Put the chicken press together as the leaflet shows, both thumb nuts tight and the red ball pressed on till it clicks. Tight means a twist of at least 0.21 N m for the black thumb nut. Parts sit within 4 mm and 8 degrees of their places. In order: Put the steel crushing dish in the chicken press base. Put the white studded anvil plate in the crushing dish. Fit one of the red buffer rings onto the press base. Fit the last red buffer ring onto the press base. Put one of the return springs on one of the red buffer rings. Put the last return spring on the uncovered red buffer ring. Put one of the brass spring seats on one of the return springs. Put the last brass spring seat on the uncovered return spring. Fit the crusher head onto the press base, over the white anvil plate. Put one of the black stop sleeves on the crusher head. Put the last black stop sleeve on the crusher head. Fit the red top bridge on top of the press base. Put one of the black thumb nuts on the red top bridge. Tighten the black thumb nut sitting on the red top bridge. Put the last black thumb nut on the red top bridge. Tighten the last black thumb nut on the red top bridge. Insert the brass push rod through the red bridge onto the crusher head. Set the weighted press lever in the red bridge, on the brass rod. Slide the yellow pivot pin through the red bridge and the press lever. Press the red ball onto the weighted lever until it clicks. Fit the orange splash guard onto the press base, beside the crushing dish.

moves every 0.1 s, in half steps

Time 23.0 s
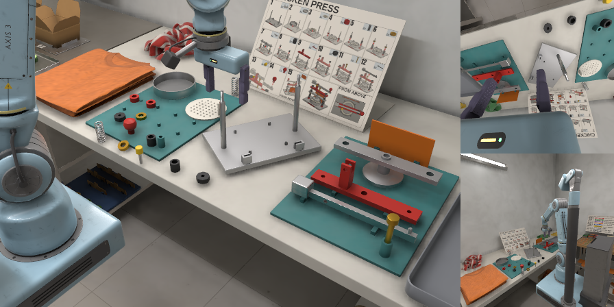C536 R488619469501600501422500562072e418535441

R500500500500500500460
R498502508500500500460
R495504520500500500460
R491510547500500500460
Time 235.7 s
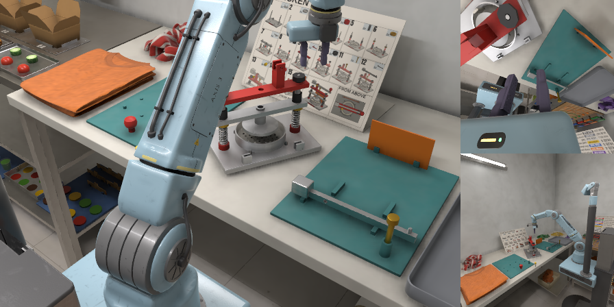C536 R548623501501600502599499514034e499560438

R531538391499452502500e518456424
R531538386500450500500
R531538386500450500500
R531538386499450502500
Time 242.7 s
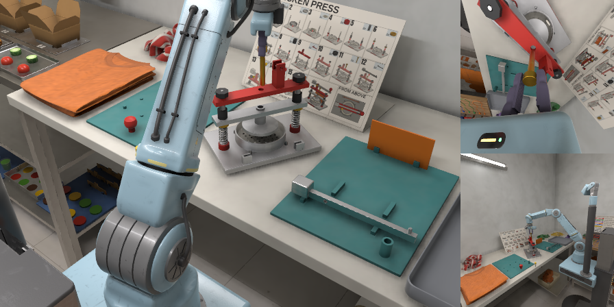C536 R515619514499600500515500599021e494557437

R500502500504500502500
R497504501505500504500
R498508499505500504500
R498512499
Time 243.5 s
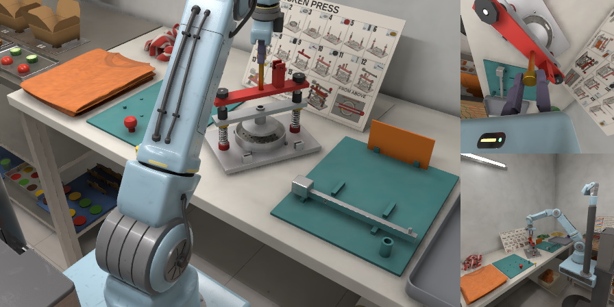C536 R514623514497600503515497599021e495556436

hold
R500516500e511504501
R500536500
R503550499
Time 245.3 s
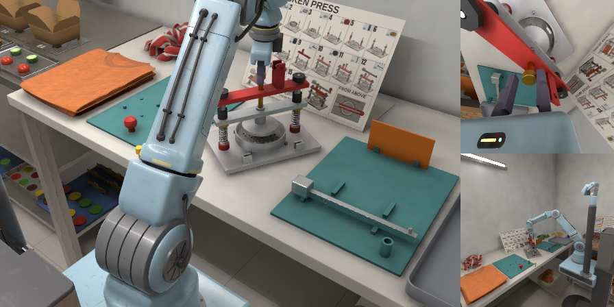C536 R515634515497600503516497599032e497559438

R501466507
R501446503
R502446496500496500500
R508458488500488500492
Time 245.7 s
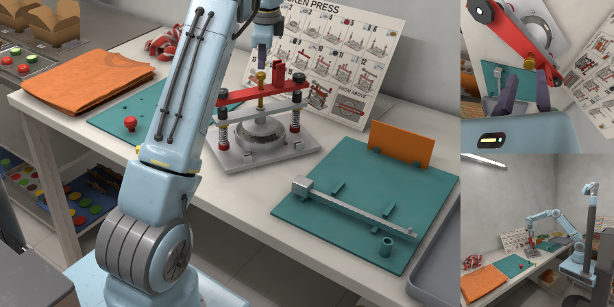C536 R515625515497600503514497599032e496557437

R519470474500466500500
R532480455500446500500
R543498441498428499500
R547516433498418499500
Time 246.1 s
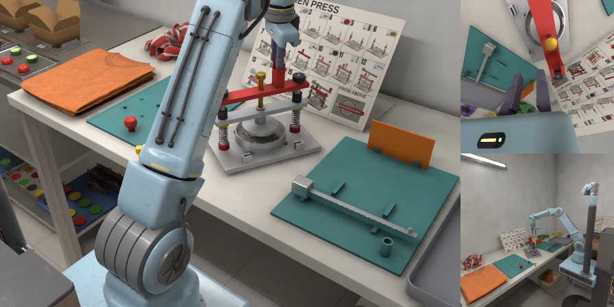C536 R523622505497600501469498595024e499554429

R547536432500414500500
R549552428500412500500e542494453
R548558430500414500500e543500456
R548558430501414498500e539502459
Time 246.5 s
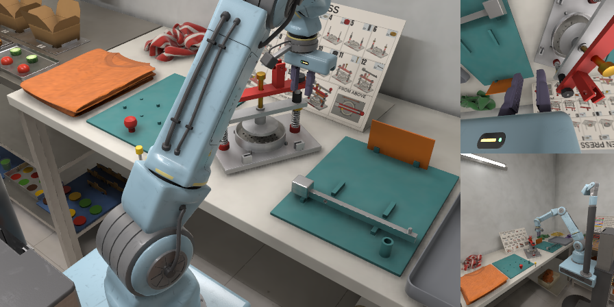C536 R532632491497600499421498562024e508552419

R547558432501414498500e539504459
R548558430501414498500e544506459
R550558431500414500500
R549558428502412501500
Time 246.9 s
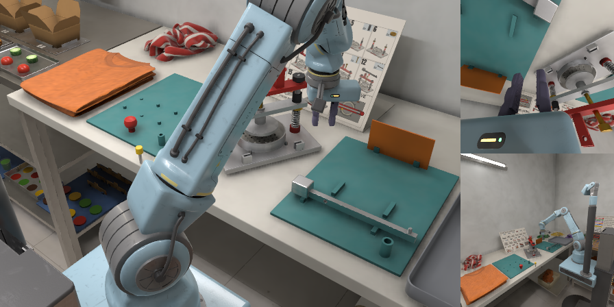C536 R545646474499600499400499493024e517554410

R548560430503412499500
R547560432503414499500
R544552439502422501500
R540546443502430501500
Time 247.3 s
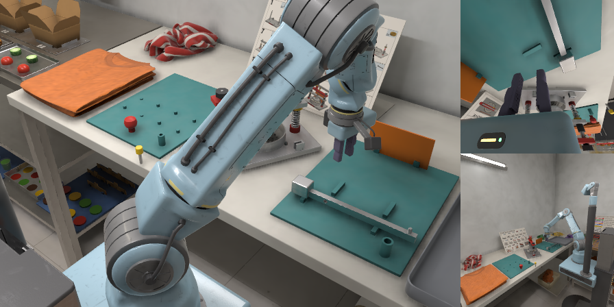C536 R555659460500600500423500436024e528558400

R528534458502448501500
R516522475502468501500
R507510490500486500500
R504502497
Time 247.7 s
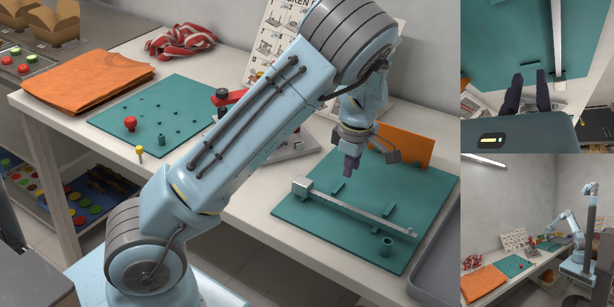C536 R558663455500600500439500421024e533561396

R502500501500500500500
R500500500
hold
hold
hold
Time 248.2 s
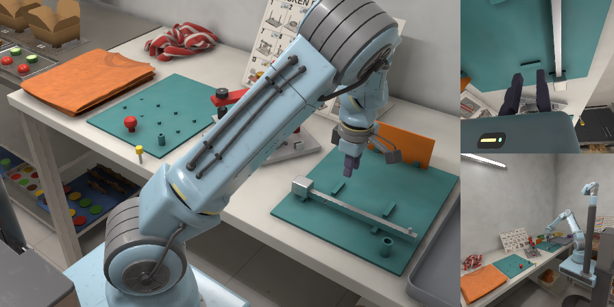C536 R558663455499600501439500421024e533561395

R493506492
R486512482e499498488
R481516474e498494486
R475520468501500498500e493490486
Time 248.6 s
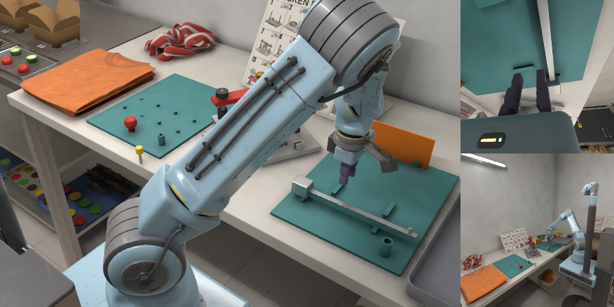C536 R555665450500600501439500421024e532561394

R471522467
R473524468
R483526479
R492530489
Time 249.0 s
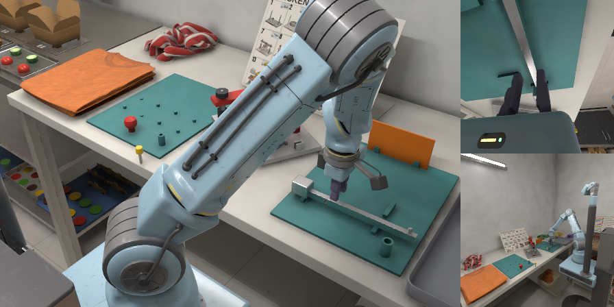C536 R550671445500600501439501421024e531560392

R495534496
R498532499
R503522504
R506514507
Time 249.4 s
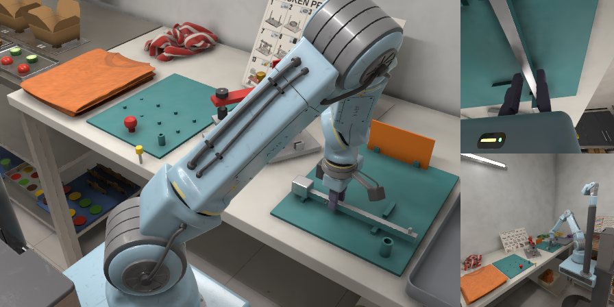C536 R550677445500600501439501421024e534563395

R505508504
hold
hold
R500498500500500500476
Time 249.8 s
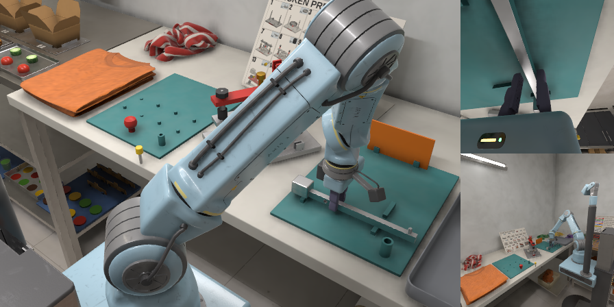C536 R551678445500600501439501421024e535564396

hold
hold
hold
hold
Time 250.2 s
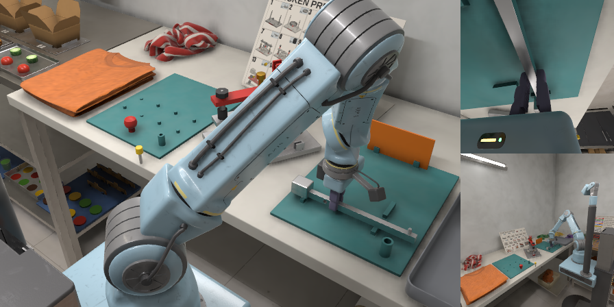C536 R551678445500600501439501421012e535564396

hold
R500486500
R499468502500502500500
R495450515501512498500
R488436530501528498500
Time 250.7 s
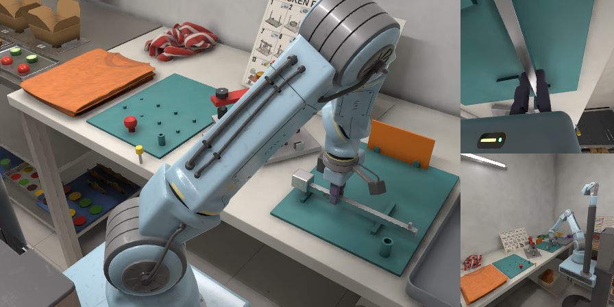C536 R550672446501600501435501424012e532560395

R479430554500550500500
R470426574500568500500
R466424588500580500500
R465422590500584500500e453482549
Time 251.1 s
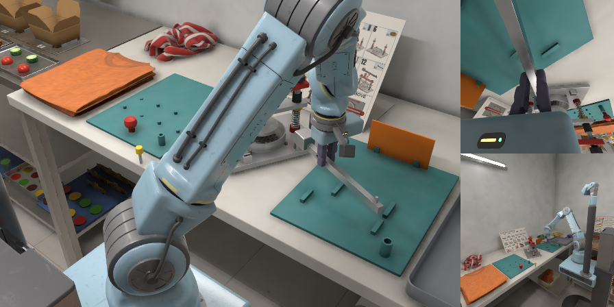C536 R544657461501600500407501464012e521554402

R465422590500584500500
R463420593500584500500
R463420593501584498500
R464422591501584498500
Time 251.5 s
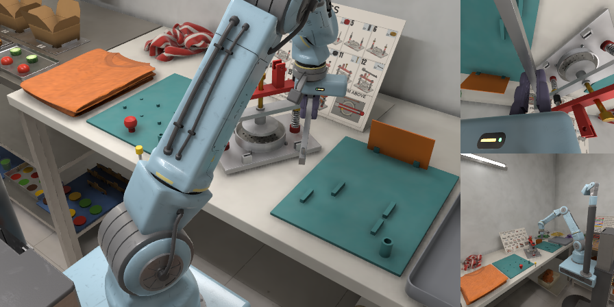C536 R537642479500600500402500521012e511551414

R463420593503586499500
R465424590503584499500
R468440582501576498500
R471460572501566498500
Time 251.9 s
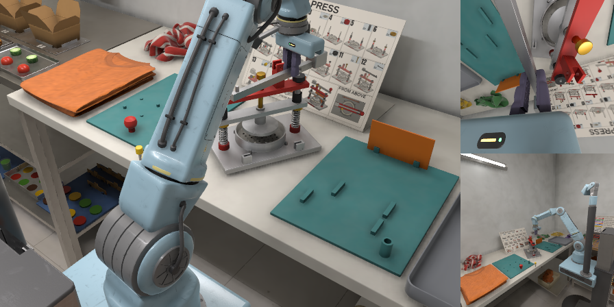C536 R528624501501600501441500581012e502553426

R480484552501548498500
R488498530502530501500
R496502514502514501500
hold
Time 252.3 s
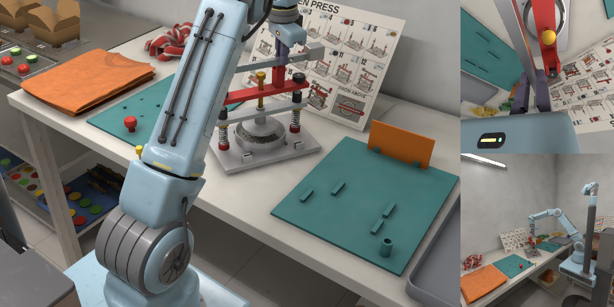C536 R525623509500600501464499593012e500556432

hold
hold
hold
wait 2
R489500508498500499500
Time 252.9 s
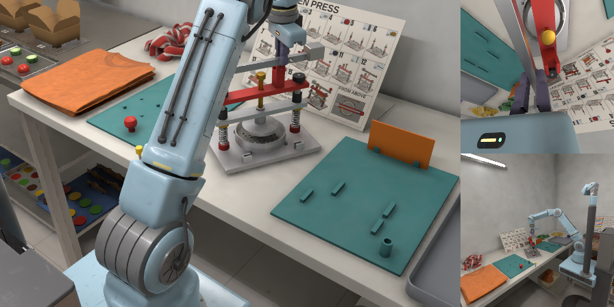C536 R525623509500600501464499593012e500556432

R480504519
R477506527e502514519
R478506523e503514517
R487508514e499510513
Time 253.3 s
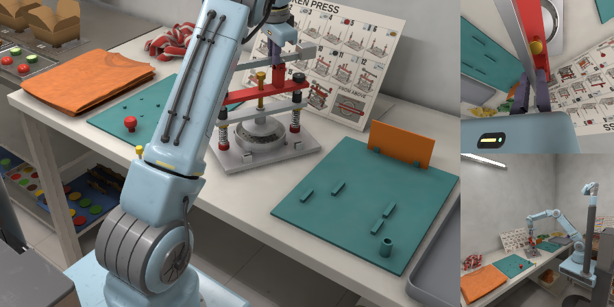C536 R520625514501600500464500593012e500559436

R492508507499500502500e498506510
R498504504
R497504505
R497506507
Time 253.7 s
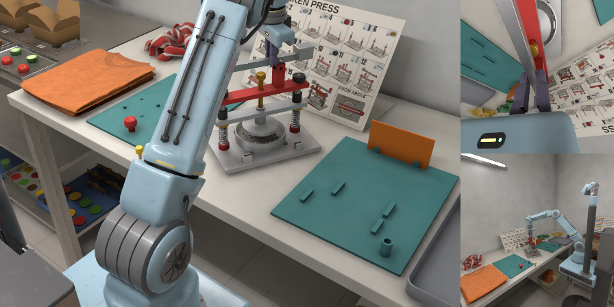C536 R519626515500600500465500594012e500560438

R497506505
R500502500
R499498497
hold
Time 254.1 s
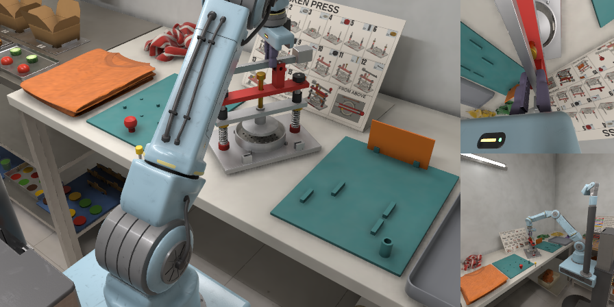C536 R519628516499600500464500593012e500560438

hold
R501494498501500498500
hold
R500500500
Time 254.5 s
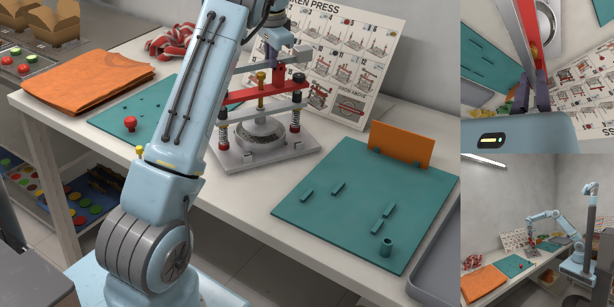C536 R519627515500600500464500593012e500560438

R500508500
R500512500
R501512498
R501508498
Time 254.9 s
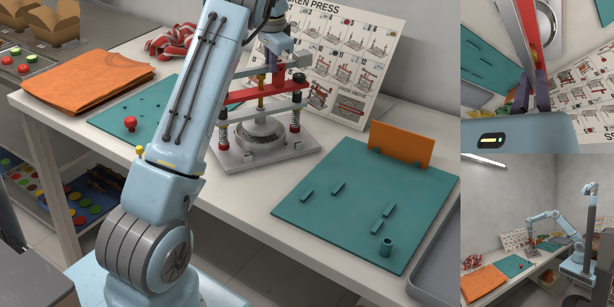C536 R519631515500600500464500593012e500561438

hold
hold
R500502500499500502514
R500502500500500500510
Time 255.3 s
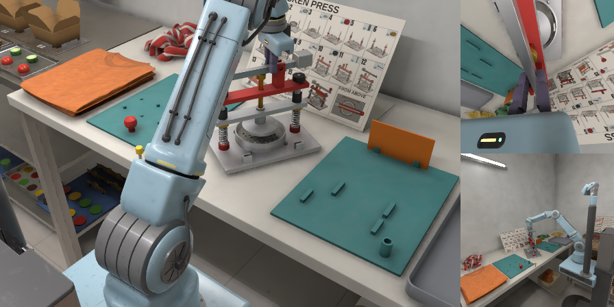C536 R519631515500600500464500593018e501561438

hold
hold
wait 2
R498498504
R497492507
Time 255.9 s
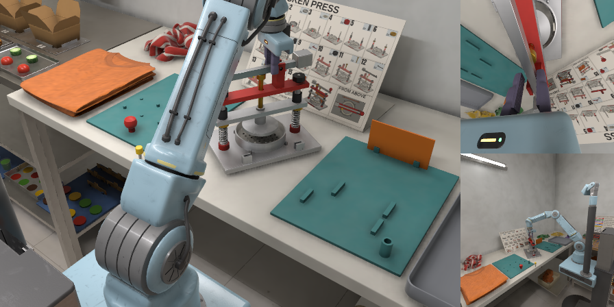C536 R519630516500600500464500593022e500561438

R497472507
R499456502
R500458500
R500468500
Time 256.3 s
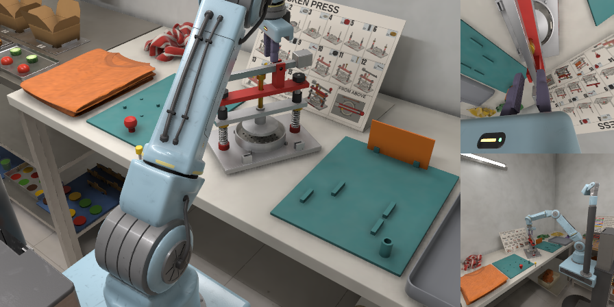C536 R519623516500600500464500593022e499560438

R500482500
R500494500
hold
hold
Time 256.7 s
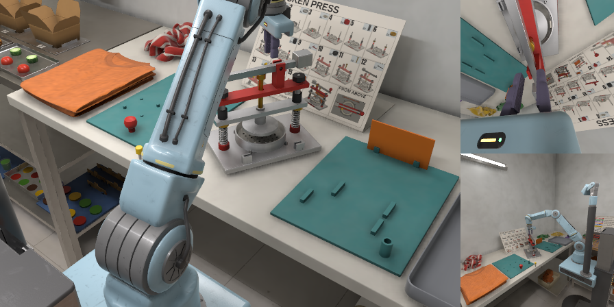C536 R519621517500600500464500593022e499560438

B500502500
B500509500
B500523500
B499538499
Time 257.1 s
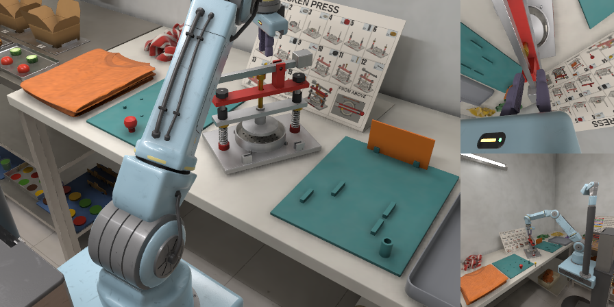C536 R514621520500600500464500593022e495560441

B499548499
B500550499
B500545500
B499533500
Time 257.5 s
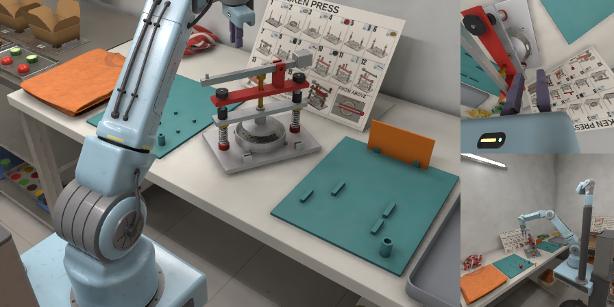C536 R497621533500600500464500593022e479560454

B499519500
hold
hold
hold
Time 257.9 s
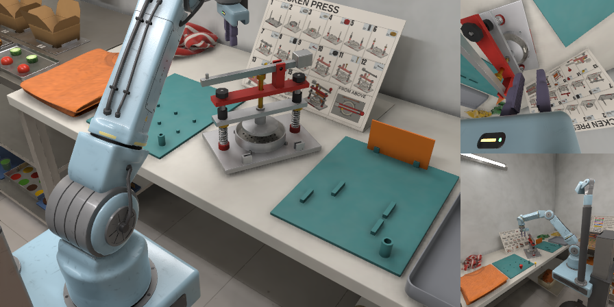C536 R496621535500600500465500594022e475560457

hold
hold
hold
R488504492497494505508
R474510484495488511500
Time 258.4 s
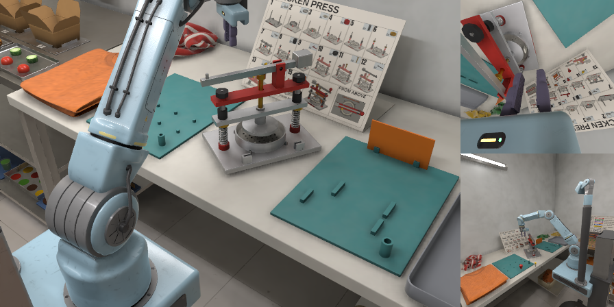C536 R495621535500600500464500593022e475559456

R450516470491478520500
R427524457484466530500
R412528443477458536500
R402532435471452539500
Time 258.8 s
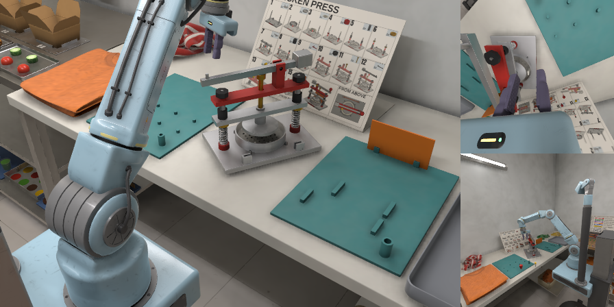C536 R480626525481597486442500582030e476558454

R397532432466450539500
R402532435464452534500
R411532439465456528500e499526530
R425532448468462522500
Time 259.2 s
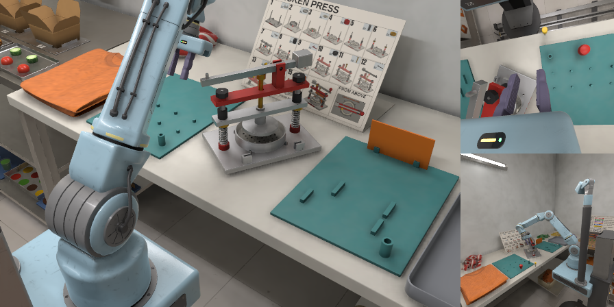C536 R459633511468583453417500556030e476562459

R438550453470466517500
R442570458472468513500
R444584459471470511500
R445588461471470511500
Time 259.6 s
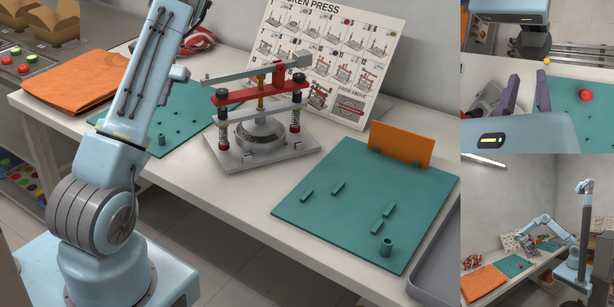C536 R446648501475566429406500534030e474572469

R451582464474472508500
R459568470478478505500
R471550478483484503500
R482530487490490502500
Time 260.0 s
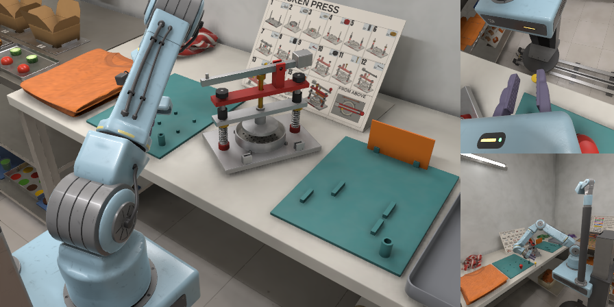C536 R437663495485552416401500517030e470584480

R493514492
hold
hold
hold
hold
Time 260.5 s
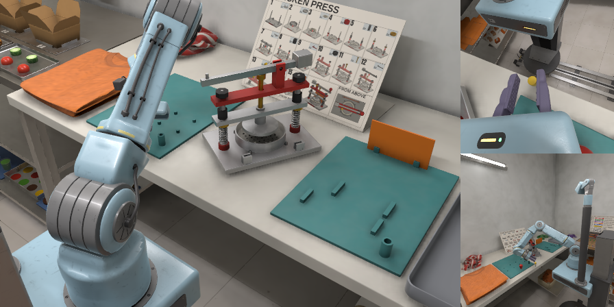C536 R436664494487550415401500515030e469586482

hold
hold
R501510498
R501522498
R501530498e507520510
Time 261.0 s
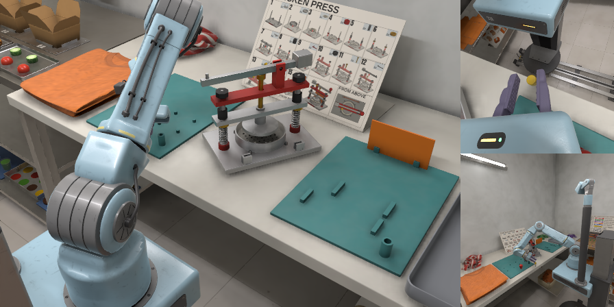C536 R436667494487550415401500515030e469587482

R501530498e507522510
R505524498e506516507
R507514499e505508503
R507506499e504502500
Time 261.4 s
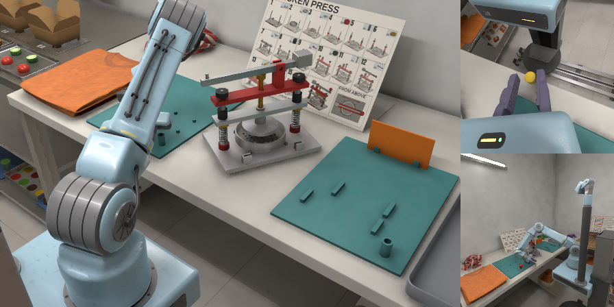C536 R437672493487550415401500515030e471591484

Re500500500
R500500500
hold
R500500500501500498470
hold
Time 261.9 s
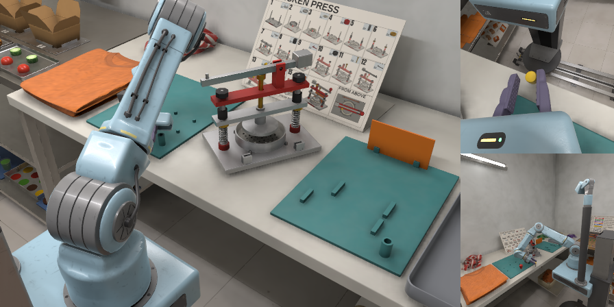C536 R437672493487551415401500515028e471590484

hold
hold
hold
hold
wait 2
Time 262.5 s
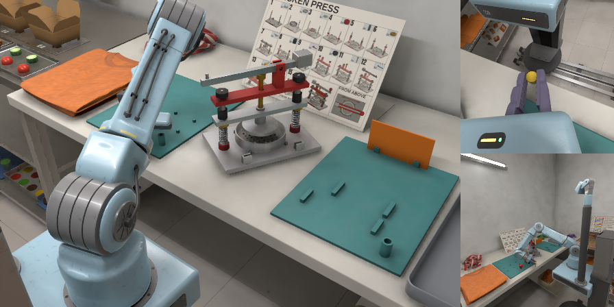C536 R437672493487551415401501515016e471590484

R500484500
R499468502
R500452500
R502438501500502500500
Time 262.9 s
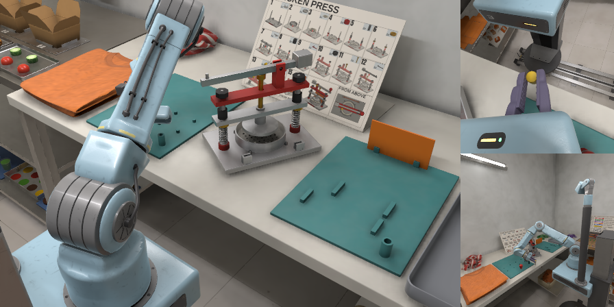C536 R437666493487551415401501515016e470586482

R512420508507516499500
R521404516516530499500e529428438
R530396521521540499500
R535390525522546495500
